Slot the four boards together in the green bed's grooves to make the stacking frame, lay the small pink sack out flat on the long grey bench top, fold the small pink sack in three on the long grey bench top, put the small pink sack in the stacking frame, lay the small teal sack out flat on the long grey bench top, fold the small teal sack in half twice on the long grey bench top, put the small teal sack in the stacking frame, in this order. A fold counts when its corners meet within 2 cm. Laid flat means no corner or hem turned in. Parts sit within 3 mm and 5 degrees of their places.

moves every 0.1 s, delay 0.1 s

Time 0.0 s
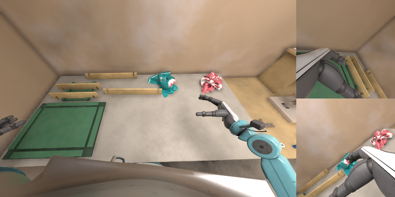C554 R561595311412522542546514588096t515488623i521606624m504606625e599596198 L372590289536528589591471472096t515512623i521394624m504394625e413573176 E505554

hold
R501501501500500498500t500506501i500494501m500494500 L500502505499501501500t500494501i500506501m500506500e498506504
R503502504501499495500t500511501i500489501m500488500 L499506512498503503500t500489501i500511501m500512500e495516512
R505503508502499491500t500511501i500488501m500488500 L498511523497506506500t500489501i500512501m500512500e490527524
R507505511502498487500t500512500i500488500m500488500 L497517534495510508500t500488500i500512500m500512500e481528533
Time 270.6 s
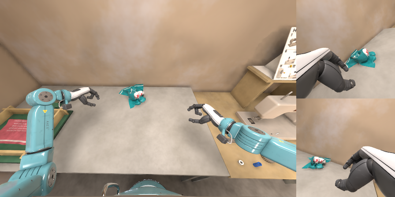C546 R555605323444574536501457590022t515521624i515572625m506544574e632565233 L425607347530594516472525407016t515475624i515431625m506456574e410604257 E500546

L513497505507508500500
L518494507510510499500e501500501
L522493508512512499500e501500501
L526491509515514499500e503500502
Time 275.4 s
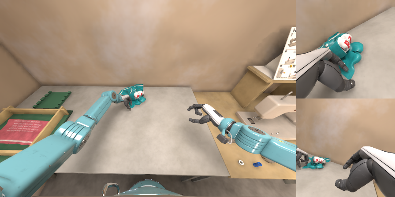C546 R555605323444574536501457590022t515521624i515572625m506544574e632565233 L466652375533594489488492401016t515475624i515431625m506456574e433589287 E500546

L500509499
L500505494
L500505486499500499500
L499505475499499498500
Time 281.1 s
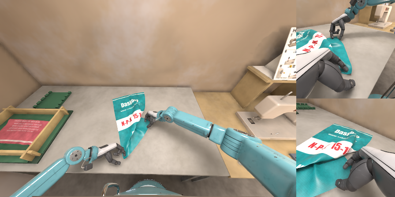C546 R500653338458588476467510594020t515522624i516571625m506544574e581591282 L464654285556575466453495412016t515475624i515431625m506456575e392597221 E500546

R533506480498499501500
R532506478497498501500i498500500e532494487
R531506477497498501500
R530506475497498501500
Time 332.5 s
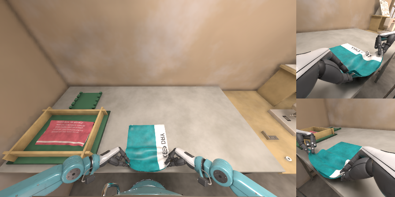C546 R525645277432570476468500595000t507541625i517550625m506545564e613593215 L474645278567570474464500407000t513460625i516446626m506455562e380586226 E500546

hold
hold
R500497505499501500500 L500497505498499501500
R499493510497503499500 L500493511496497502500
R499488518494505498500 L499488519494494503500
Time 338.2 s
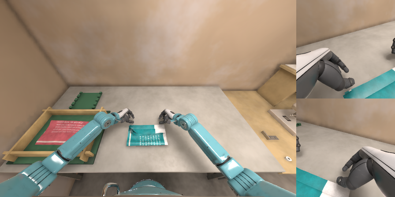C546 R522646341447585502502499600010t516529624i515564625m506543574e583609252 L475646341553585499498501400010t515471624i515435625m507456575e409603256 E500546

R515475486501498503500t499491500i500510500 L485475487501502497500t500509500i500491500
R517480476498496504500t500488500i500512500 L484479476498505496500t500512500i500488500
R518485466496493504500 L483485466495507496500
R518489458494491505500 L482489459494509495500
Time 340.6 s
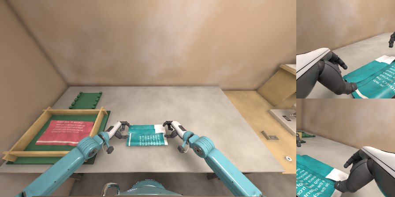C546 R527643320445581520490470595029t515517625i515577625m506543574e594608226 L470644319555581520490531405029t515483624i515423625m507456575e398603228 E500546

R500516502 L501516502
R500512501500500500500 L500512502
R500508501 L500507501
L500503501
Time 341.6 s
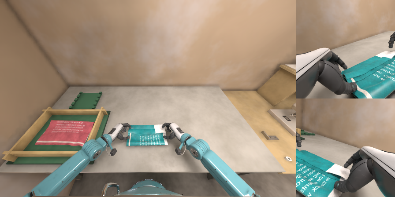C546 R526650322445581522490468594029t515517625i515577625m506543574e592609227 L470650320555580522491532406029t515483624i515423625m507456575e402605229 E500546

R500501512 L500501512
R500500515 L500500515
R500500516 L499500516
R500499516 L500499516
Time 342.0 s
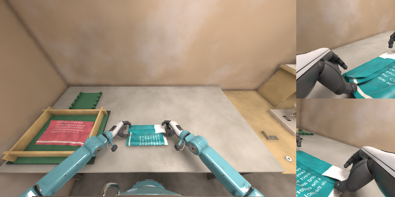C546 R526650326445581522490468594029t515517625i515577625m506543574e592609232 L470650325555580522491532406029t515483624i515423625m507456575e402605233 E500546

R500499516 L500500516
R500500516 L500500517
R500500517 L500499517
R500499517 L500499517
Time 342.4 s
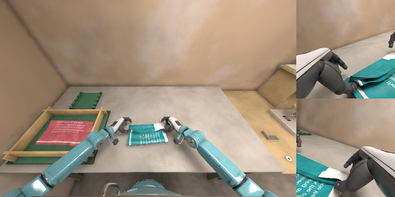C546 R526650333445581522490468594029t515517625i515577625m506543574e591609238 L470650332555580522491532406029t515483624i515423625m507456575e403605240 E500546

R501499518 L500499517
R501499519 L500499519
R500499520 L499498521
R500498521 L499498521
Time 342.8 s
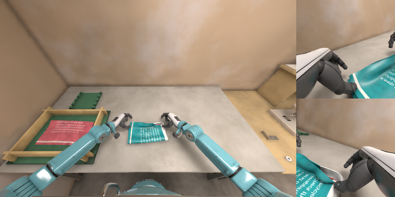C546 R526650341445581522490468594029t515517625i515577625m506543574e591608246 L470650340555580522491532406029t515483624i515423625m507456575e403604247 E500546

R500498520 L500498520
R500498517 L500499516
R500499512t499500499 L500499512
R500500506 L500499506
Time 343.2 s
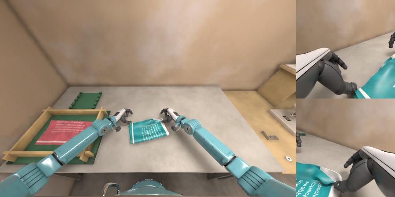C546 R526649349445581522490468594029t516517625i515577625m506543574e590606254 L470649348555580522491532406029t515483624i515423625m507456575e404601255 E500546

R500500502
L500500500
hold
hold
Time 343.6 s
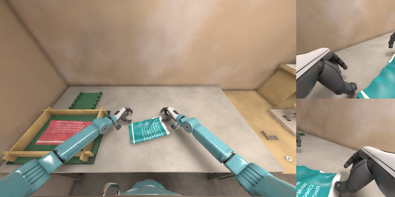C546 R526649351445581522490468594029t515517624i515577625m506543574e589605255 L470649349555580522491532406029t515483624i515423625m507456575e404601257 E500546

hold
hold
L501500500
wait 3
R500495500 L500495500
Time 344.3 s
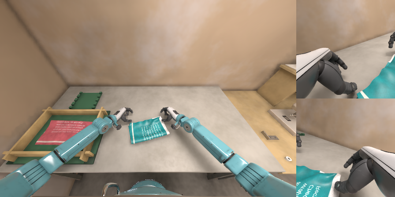C546 R526649351445581522490468594029t515517624i515577625m506543574e589605255 L471649350555580522491532406029t515483624i515423625m507456575e405601257 E500546

R500490500499500500500 L500490499500500501500
R499487498495500499500 L500487495496500501500
R498488497491500498500 L500488490490500502500e492495500
R497492496487500496500 L501492486486500502500e491493503
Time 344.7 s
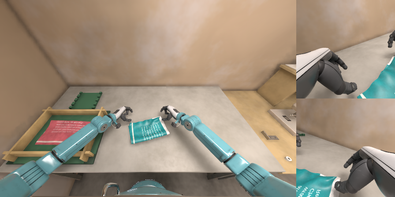C546 R526645350446582518490472596029t515517624i515577625m506543574e590605255 L470645348554582519491528404029t515483624i515423625m507456575e404601256 E500546

R496497495484500495500 L501497483484500502500
R495499495483500495500 L501500482483500503500
R496500495483500496500 L501500482483500503500
R496501495483500496500 L501500482483500503500
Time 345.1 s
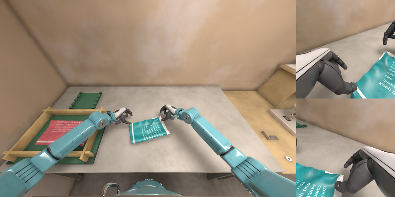C546 R525644347451587499489495599029t515517624i515577625m506543574e588604260 L471644340551586499490505401029t515483624i515423625m507456575e401598258 E500546

R496501495483500495500 L501500482483500503500
R496502495485500495500 L501502484484501502500
R497505496487500496500 L501506487486501502500
R498509498492500498500 L501510492492500501500
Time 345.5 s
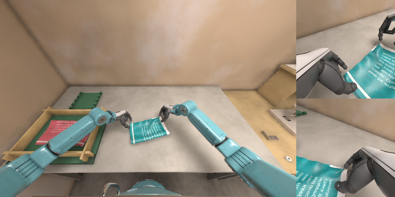C546 R523645344457588479490519598029t515517624i515577625m506543574e585601267 L471645332548585479490481402029t515483624i515423625m507456575e400596260 E500546

R500513499 L500513497
R500514499 L500514499
R500513500500500500500 L500513500
R500510500 L500510500
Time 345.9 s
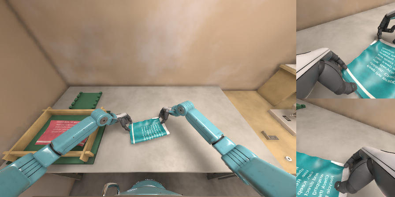C546 R523650344458587474490524597029t515517624i515577625m506543574e582601269 L471650331547584475490477403029t515483624i515423625m507456575e402597261 E500546

R500507500 L500507500
L500503500
R501503500 L498501500
R502503500 L497501500499500500500
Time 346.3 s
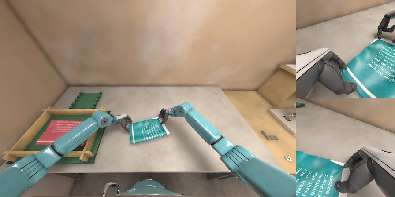C546 R523651344458587475490523597028t515517624i515576625m506543574e582601269 L471652331547585475490477403028t515483624i515423625m507456575e403598261 E500546

R503502500t500500501 L496501499i500500501
R503502500i499503501 L495501499
R503502500 L495501499
R503502500 L496501499
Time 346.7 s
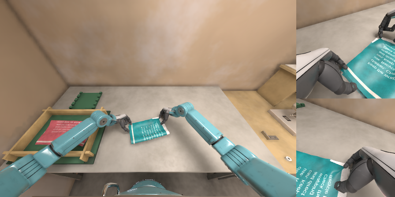C546 R524651344458587475490523597028t515516625i516575625m506543574e582601269 L469652330547584475490476403028t515483624i516423626m507456575e402597260 E500546

R504502500
R503500500i499504500 L498499500
R502497500 L499495500
R502491500i498503500 L499490500i499500499
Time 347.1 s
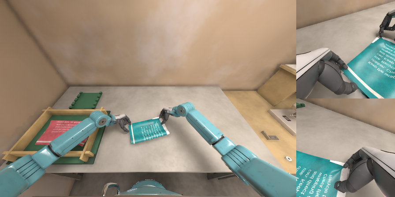C546 R524651344458587475490523597028t515517625i516576626m506543574e582601269 L469652330547584475490476403029t515483624i516423626m507456575e401597260 E500546

R502486501 L500485500
R504483501501500500500i500499500 L497482499501500500500
R507482502503500500500i501498500 L493481498503500499500
R512481502505500500500 L487482495505500499500
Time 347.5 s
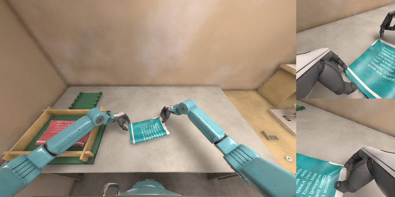C546 R526645344458587476490522597030t515517625i514579626m506543574e584600269 L467645330547585476490477403029t515483624i515423625m507456575e399596260 E500546

R515482502505500500500 L485482494506500499500
R514486502504500500500 L487486495504500499500
R509491502503499500500 L492491498503500499500
R504496501 L496497499
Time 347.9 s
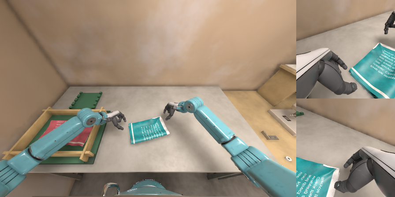C546 R531639346458589482490516598029t515517625i515577626m506543574e589599267 L462639328549585482490484402029t515483624i515423625m507456575e392592255 E500546

hold
L499500500
hold
R500501499 L501500500
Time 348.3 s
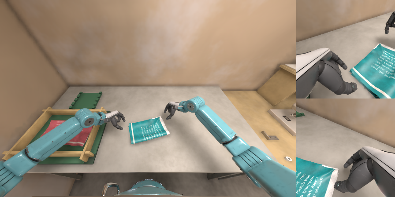C546 R532638346458589482490515598029t515517625i515577626m506543574e590599267 L461638328549585482490485402029t515483624i515423625m507456575e391592254 E500546

R499501493501501501500 L505501495500501499500
R498502485501501502500 L509502488501502499500
R496503472501500503500 L516503478501503498500
R494504463502500505500 L522504470502504497500
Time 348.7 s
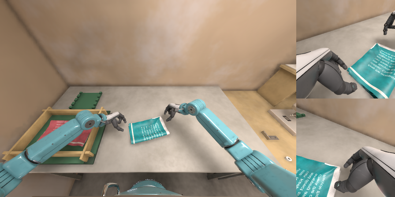C546 R531638341456588483490514599029t515517625i515577626m506543574e592600264 L464639325549585482488486402029t515483624i515423625m507456575e391592253 E500546

R494505458502500506500 L525505467502505496500
R494505457502500506500 L526505467502505496500
R494506459502500505500 L524505468502505496500
R494507463501501504500 L522507471502504496500
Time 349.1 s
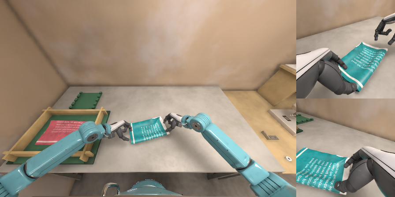C546 R528640324450585486489510599029t515517625i515577626m506543574e597604249 L475640311553583481481490402029t515483624i515423625m507456575e392595246 E500546

R496511474501500503500 L515511480501503497500
R499515486 L508515489500502499500e502503496
R501518494500499501500 L502518495500502500500
R501518497 L500518498
